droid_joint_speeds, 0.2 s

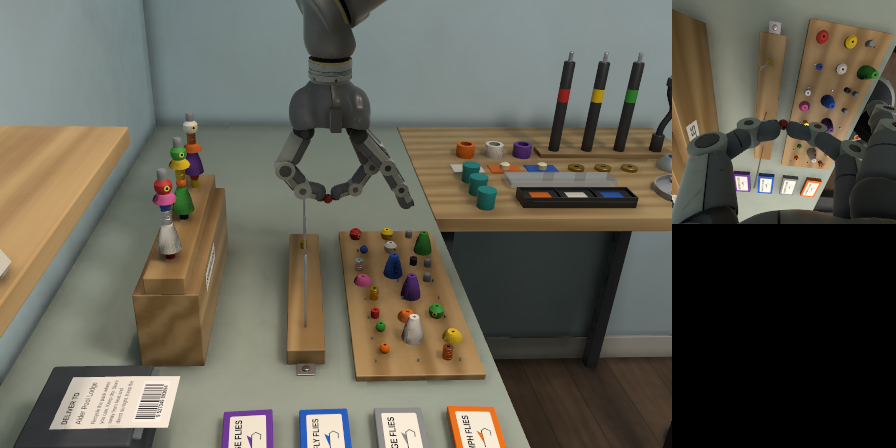R joints -34 44 -50 95 19 70 106, 636 -6 136, -1 0 -100, -90 -44 1, 6, tips 0 -17 158, 30 110 168, 0 13 160, -30 110 168. Torso joints 734. Camera 370 827 538, 26 -85 -45, -95 -30 2

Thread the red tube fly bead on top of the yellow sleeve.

[0.40, 0.28, 0.00, -0.61, -0.06, 0.40, 0.09, 1.00, 0.000, 0.000, 0.000, 0.000, 0.000, 0.000, 0.000, 0.000, 0.000, 0.000, 0.000, 0.000, 0.000]
